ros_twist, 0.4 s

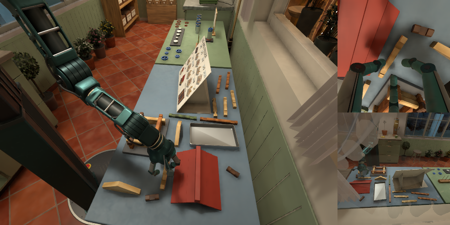R 249 -382 58, 0 1 -100, -70 71 1, 43, tips 0 -30 153, 26 15 153, -26 15 153. Base. Camera 103 -655 666, 39 58 -71, 81 -58 -3

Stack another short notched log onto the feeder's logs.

twist: {linear: {x: 0.003, y: -0.004, z: -0.005}, angular: {x: 0.00, y: 0.00, z: 0.00}}
gripper: {position: 0.044}
thumb: {thumb_x: 0.000, thumb_y: 0.000, thumb_z: 0.000}
index: {index_x: 0.000, index_y: 0.000, index_z: 0.000}
middle: {middle_x: 0.000, middle_y: 0.000, middle_z: 0.000}
cmd_vel: {linear: {x: 0.000, y: 0.000}, angular: {z: 0.000}}
